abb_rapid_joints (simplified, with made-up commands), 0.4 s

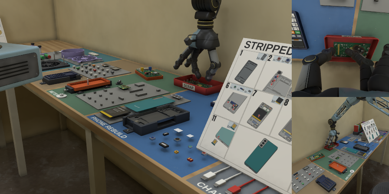R joints 24 55 10 78 -11 48 -80, 824 -247 67, 0 0 -100, 35 94 0, 28, tips 0 -27 176, 30 125 157, 0 25 178, -30 125 157. Torso joints 509. Camera -325 -747 390, 79 53 -32, 55 -83 -2
MoveAbsJ [24.1,55.2,10.2,77.6,-11.0,48.2,-80.2], v10, fine, tool0;
g_MoveTo 28.4;
Set_thumb [0.0,-26.8,175.6];
Set_index [30.3,125.0,156.5];
Set_middle [0.0,25.0,178.1];
Set_ring [-30.3,124.9,156.6];
Set_torso [509.5];

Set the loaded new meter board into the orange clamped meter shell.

MoveAbsJ [20.3,54.2,12.6,76.8,-13.5,50.5,-84.1], v200, fine, tool0;
g_MoveTo 44.5;
Set_thumb [0.0,-35.0,175.5];
Set_index [30.3,124.9,156.6];
Set_middle [0.0,33.0,178.1];
Set_ring [-30.3,125.3,156.2];
